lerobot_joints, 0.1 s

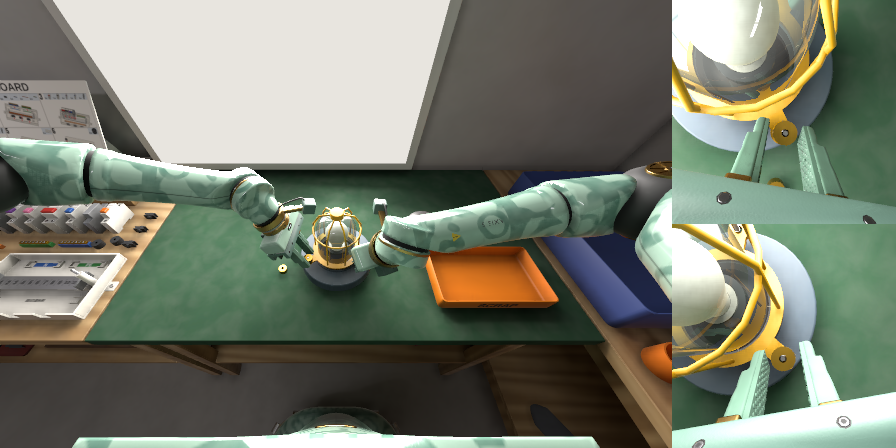R joints 95 31 -109 122 -156 81 59, 454 -73 69, 42 15 -89, 35 -93 1, 30. L joints 105 33 -120 103 -85 49 -55, 459 71 68, -7 -43 -90, -99 16 0, 29. Torso joints 294. Base. Head 0 49. Camera 162 0 526, 66 0 -75, 0 -100 0
{"right_j1.pos": 94.8, "right_j2.pos": 31.4, "right_j3.pos": -109.4, "right_j4.pos": 122.5, "right_j5.pos": -155.8, "right_j6.pos": 81.0, "right_j7.pos": 58.8, "right_grip.pos": 27, "left_j1.pos": 105.1, "left_j2.pos": 32.7, "left_j3.pos": -119.8, "left_j4.pos": 102.8, "left_j5.pos": -84.9, "left_j6.pos": 49.0, "left_j7.pos": -54.6, "left_grip.pos": 26, "t1.pos": 293.8, "forward.pos": 0.0, "left.pos": 0.0, "turn_left.pos": 0.0, "pan.pos": -0.1, "tilt.pos": 48.8}

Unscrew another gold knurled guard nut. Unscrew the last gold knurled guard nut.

{"right_j1.pos": 95.2, "right_j2.pos": 28.4, "right_j3.pos": -109.6, "right_j4.pos": 121.9, "right_j5.pos": -158.1, "right_j6.pos": 87.9, "right_j7.pos": 67.4, "right_grip.pos": 0, "left_j1.pos": 104.2, "left_j2.pos": 31.1, "left_j3.pos": -118.3, "left_j4.pos": 99.0, "left_j5.pos": -80.7, "left_j6.pos": 54.8, "left_j7.pos": -70.4, "left_grip.pos": 0, "t1.pos": 293.4, "forward.pos": -0.1, "left.pos": 0.0, "turn_left.pos": 0.0, "pan.pos": -0.1, "tilt.pos": 48.8}
